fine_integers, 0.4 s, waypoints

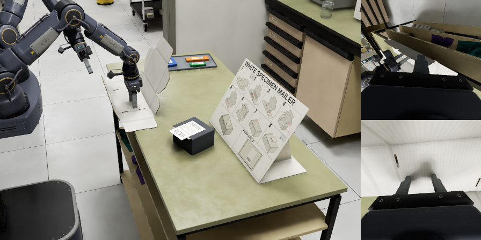R 561 -72 835, 1 0 -100, -2 100 0, 55. L 408 160 906, 22 -67 -71, 16 74 -65, 0. Base. Camera 286 -1653 1740, 25 81 -53, 95 -30 0
56078,-7172,83477,-263,31361,13,5550,40788,16027,90603,995,26782,-10341,0,0,0,0

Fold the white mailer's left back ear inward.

55822,-7221,82225,-463,31425,40,5557,46826,19618,90008,-1619,26877,-12326,25,0,6,2
